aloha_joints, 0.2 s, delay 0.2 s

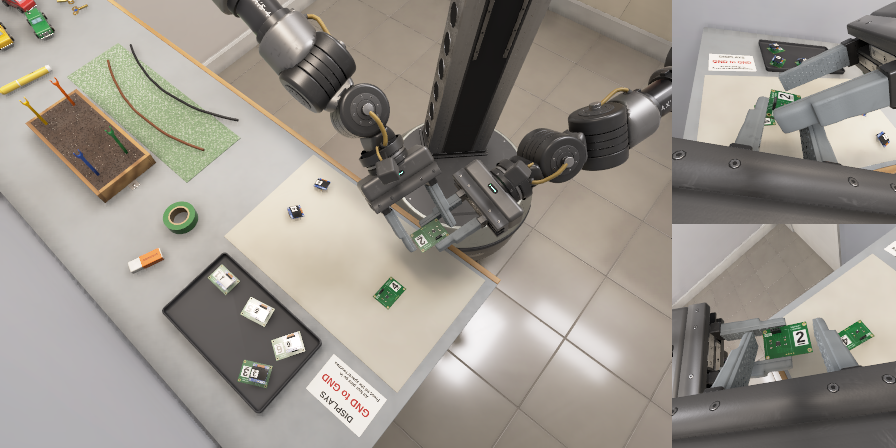R joints 69 66 -99 112 -12 -16 -84, 563 -295 955, 63 47 -61, 43 -87 -23, 61. L joints 46 -9 -73 65 -11 -16 -136, 560 -282 938, 41 -85 -33, -90 -44 1, 34. Torso joints 806. Camera 845 -427 1556, -45 -1 -89, 5 100 -4
[0.808, -0.150, -1.274, 1.133, -0.184, -0.277, -2.377, 0.31, 1.210, 1.148, -1.726, 1.962, -0.212, -0.286, -1.459, 0.55, 0.806]

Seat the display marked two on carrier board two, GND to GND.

[0.807, -0.150, -1.274, 1.136, -0.184, -0.279, -2.378, 0.00, 1.213, 1.205, -1.690, 2.072, -0.159, -0.260, -1.519, 0.38, 0.806]
